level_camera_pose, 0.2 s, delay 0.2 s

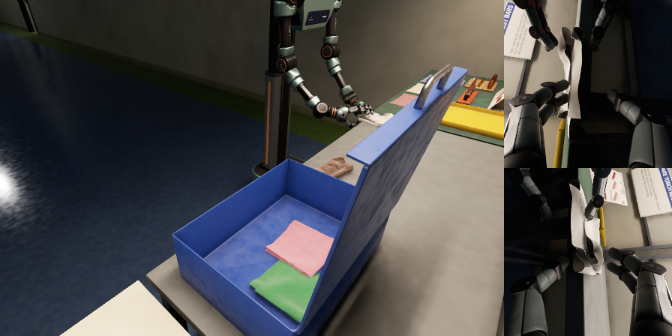R 601 630 1499, 98 17 -6, 16 -98 -13, 56, tips 0 -37 146, 12 37 147, -12 36 147. L 657 660 1574, 17 16 -97, -16 98 14, 56, tips 0 37 145, 12 -36 146, -12 -36 147. Base. Camera 1458, 0 54 84, 100 0 0
R650657625598517494516402487056t500500500i500500500m500500500 L664665643517516403484598514056t500500500i500500500m500500500 B500500500

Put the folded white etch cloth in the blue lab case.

R651655625 L664665643517516403484598514055t500501500m500502500
